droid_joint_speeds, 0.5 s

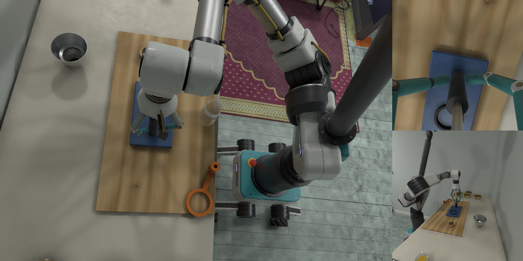R joints 147 25 -89 109 123 -94 102, 573 3 91, 0 0 -100, 95 -30 0, 30, tips 0 -21 199, 18 11 199, -18 11 199. Torso joints 86. Camera 587 262 817, -17 -33 -93, -98 -6 19

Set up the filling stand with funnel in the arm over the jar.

[-0.26, -0.01, 0.30, 0.02, -0.15, -0.23, -2.02, 0.81, 0.000, -0.003, 0.002, 0.002, 0.001, 0.000, 0.000, 0.000, 0.000, 0.000]
